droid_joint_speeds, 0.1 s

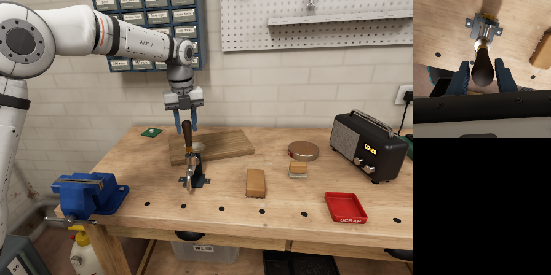R joints 39 26 82 0 72 135, 503 -359 221, 0 0 -100, 11 -99 0, 36. Torso joints 489. Camera -171 -385 550, 88 -4 -48, -8 -99 -6

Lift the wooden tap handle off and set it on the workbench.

[-0.02, -0.07, 0.11, -0.03, -0.12, 0.54, 0.82, 0.000]
